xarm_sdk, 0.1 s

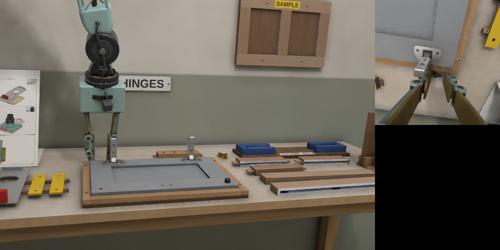R 692 -464 28, 26 0 -97, -1 100 0, 34. Camera -433 -416 377, 94 -26 -21, -26 -97 5
arm.set_servo_cartesian([691.6, -464.2, 27.7, 179.9, 15.1, -179.7])
arm.set_gripper_position(166)

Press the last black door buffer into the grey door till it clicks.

arm.set_servo_cartesian([691.5, -464.4, 26.9, 179.8, 15.1, -179.6])
arm.set_gripper_position(2)
